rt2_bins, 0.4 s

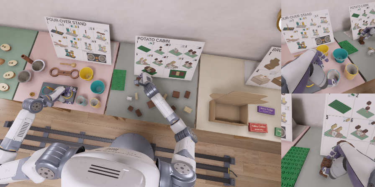R 580 4 856, 7 51 -86, 99 -14 0, 14, tips 15 26 124, 15 67 125, 6 44 67, -10 40 60, -21 39 54. L 372 376 961, 0 -50 -87, -100 0 0, 40, tips 15 -9 124, 16 -85 125, 6 -44 74, -10 -40 66, -21 -39 60. Base. Camera 198 -68 1904, 26 4 -96, 15 -99 0

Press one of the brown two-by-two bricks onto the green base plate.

0 126 200 130 129 129 159 254 128 128 128 128 128 128 128 128 126 128 129 127 128 129 126 128 128 128 128 128 128 148 128 128 128 128 128 128 128 128 128 128 128 128 128 128 128 128 128 128
